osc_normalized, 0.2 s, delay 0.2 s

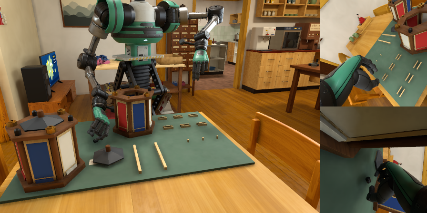R 345 -473 32, 15 -67 -73, 98 21 0, 19, tips 17 23 106, 17 71 107, 7 44 74, -10 41 66, -22 39 60. L 433 55 248, 0 0 -100, -66 75 0, 20, tips 15 -29 125, 24 -64 126, 6 -64 125, -10 -40 66, -22 -39 60. Base. Camera 1155 -735 468, -74 57 -34, 61 79 0

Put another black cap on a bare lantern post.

[-0.002, -0.001, -0.025, 0.002, 0.001, -0.016, 0.60, 0.000, 0.000, 0.000, 0.000, 0.000, 0.000, 0.000, 0.000, 0.000, 0.000, 0.000, 0.000, 0.000, 0.000, 0.000, 0.000, 0.000, 0.000, 0.000, 0.000, 0.000, 0.57, 0.000, 0.000, 0.000, 0.000, 0.000, 0.000, 0.000, 0.000, 0.000, 0.000, 0.000, 0.000, 0.000, 0.000, 0.000, 0.000, 0.000, 0.000]
